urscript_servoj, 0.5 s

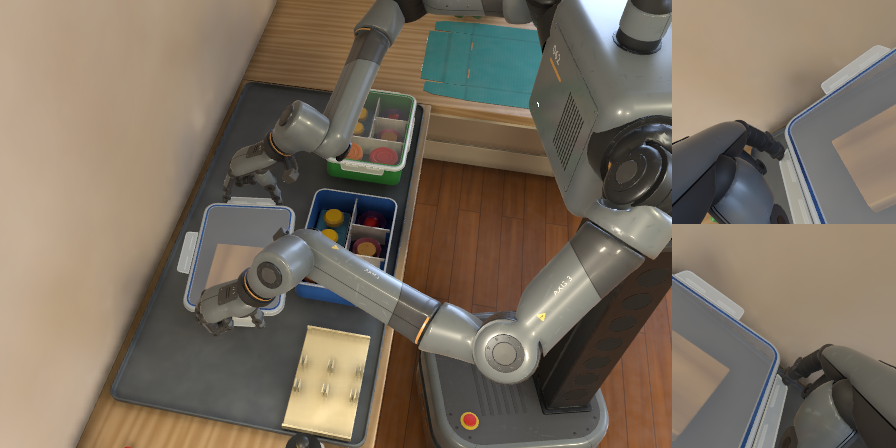R joints 63 48 -84 96 33 -66 93, 648 -119 106, 1 0 -100, 97 -23 1, 61, tips 16 -7 124, 28 96 126, 6 45 64, -14 43 57. L joints 35 32 -37 84 24 -65 40, 686 173 103, 0 0 -100, -100 4 0, 60, tips 17 6 123, 28 -96 125, 6 -45 64, -14 -43 56. Torso joints 713. Camera 549 785 1126, -5 -63 -78, -100 7 0
servoj([1.1043, 0.8342, -1.4695, 1.6712, 0.5821, -1.1438, 1.6271]) # right
rq_move(94) # right
set_thumb([0.016, -0.007, 0.124]) # right
set_index([0.028, 0.096, 0.126]) # right
set_middle([0.006, 0.045, 0.064]) # right
set_ring([-0.014, 0.043, 0.057]) # right
servoj([0.6183, 0.5509, -0.6478, 1.4660, 0.4109, -1.1342, 0.6894]) # left
rq_move(95) # left
set_thumb([0.017, 0.006, 0.123]) # left
set_index([0.028, -0.096, 0.125]) # left
set_middle([0.006, -0.045, 0.064]) # left
set_ring([-0.014, -0.043, 0.056]) # left
set_torso([0.713])

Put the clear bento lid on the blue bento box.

servoj([1.0309, 0.9951, -1.4934, 1.9636, 0.4856, -1.2495, 1.7780]) # right
rq_move(132) # right
set_thumb([0.018, 0.004, 0.126]) # right
set_index([0.027, 0.085, 0.127]) # right
set_ring([-0.013, 0.043, 0.057]) # right
servoj([0.4669, 0.5963, -0.6535, 1.7259, 0.3395, -1.2082, 0.7413]) # left
rq_move(136) # left
set_thumb([0.019, -0.007, 0.125]) # left
set_index([0.027, -0.083, 0.127]) # left
set_ring([-0.013, -0.042, 0.056]) # left
